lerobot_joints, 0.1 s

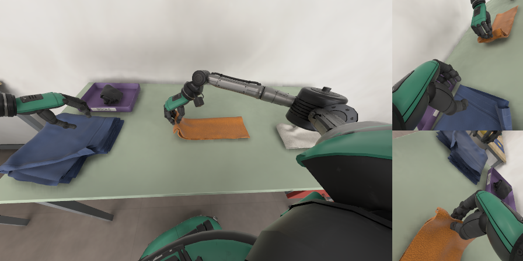R joints 72 53 -73 94 96 -57 -36, 526 -150 874, 0 0 -100, 36 93 0, 5, tips 15 35 124, 22 54 126, 6 55 126, -13 50 123, -28 49 109. L joints 70 52 -61 81 115 -57 -54, 589 173 948, 11 -29 -95, -37 88 -31, 42, tips 15 -18 124, 21 -75 125, 4 -76 125, -13 -75 122, -28 -78 109. Torso joints 244. Base. Head -26 43. Camera 128 -36 1292, 57 -32 -76, -43 -90 5
{"right_j1.pos": 72.4, "right_j2.pos": 52.9, "right_j3.pos": -72.7, "right_j4.pos": 94.0, "right_j5.pos": 96.3, "right_j6.pos": -56.9, "right_j7.pos": -36.3, "right_grip.pos": 5, "right_thumb_x.pos": 14.6, "right_thumb_y.pos": 34.8, "right_thumb_z.pos": 124.2, "right_index_x.pos": 22.5, "right_index_y.pos": 54.2, "right_index_z.pos": 126.2, "right_middle_x.pos": 6.1, "right_middle_y.pos": 54.5, "right_middle_z.pos": 125.9, "right_ring_x.pos": -13.1, "right_ring_y.pos": 49.6, "right_ring_z.pos": 123.0, "right_little_x.pos": -27.6, "right_little_y.pos": 48.7, "right_little_z.pos": 109.4, "left_j1.pos": 70.3, "left_j2.pos": 51.6, "left_j3.pos": -60.6, "left_j4.pos": 80.6, "left_j5.pos": 114.9, "left_j6.pos": -57.2, "left_j7.pos": -54.5, "left_grip.pos": 44, "left_thumb_x.pos": 15.1, "left_thumb_y.pos": -18.1, "left_thumb_z.pos": 124.5, "left_index_x.pos": 20.9, "left_index_y.pos": -75.0, "left_index_z.pos": 125.3, "left_middle_x.pos": 3.9, "left_middle_y.pos": -75.5, "left_middle_z.pos": 125.4, "left_ring_x.pos": -12.7, "left_ring_y.pos": -75.4, "left_ring_z.pos": 121.7, "left_little_x.pos": -27.9, "left_little_y.pos": -77.9, "left_little_z.pos": 109.0, "t1.pos": 243.6, "forward.pos": 0.0, "left.pos": 0.0, "turn_left.pos": 0.0, "pan.pos": -25.9, "tilt.pos": 43.0}

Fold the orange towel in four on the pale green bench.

{"right_j1.pos": 72.5, "right_j2.pos": 55.3, "right_j3.pos": -71.0, "right_j4.pos": 95.1, "right_j5.pos": 98.8, "right_j6.pos": -58.1, "right_j7.pos": -37.6, "right_grip.pos": 0, "right_thumb_x.pos": 21.5, "right_thumb_y.pos": 78.6, "right_thumb_z.pos": 99.2, "right_index_x.pos": 18.6, "right_index_y.pos": 28.0, "right_index_z.pos": 112.8, "right_middle_x.pos": 5.1, "right_middle_y.pos": 40.0, "right_middle_z.pos": 118.5, "right_ring_x.pos": -12.6, "right_ring_y.pos": 47.4, "right_ring_z.pos": 122.1, "right_little_x.pos": -27.6, "right_little_y.pos": 48.7, "right_little_z.pos": 109.4, "left_j1.pos": 70.3, "left_j2.pos": 51.6, "left_j3.pos": -60.6, "left_j4.pos": 80.6, "left_j5.pos": 114.9, "left_j6.pos": -57.2, "left_j7.pos": -54.5, "left_grip.pos": 44, "left_thumb_x.pos": 15.0, "left_thumb_y.pos": -18.2, "left_thumb_z.pos": 124.5, "left_index_x.pos": 20.6, "left_index_y.pos": -75.3, "left_index_z.pos": 125.9, "left_middle_x.pos": 3.9, "left_middle_y.pos": -75.4, "left_middle_z.pos": 125.4, "left_ring_x.pos": -12.3, "left_ring_y.pos": -74.9, "left_ring_z.pos": 121.6, "left_little_x.pos": -27.9, "left_little_y.pos": -78.0, "left_little_z.pos": 109.0, "t1.pos": 243.6, "forward.pos": 0.0, "left.pos": 0.0, "turn_left.pos": 0.0, "pan.pos": -25.9, "tilt.pos": 43.0}
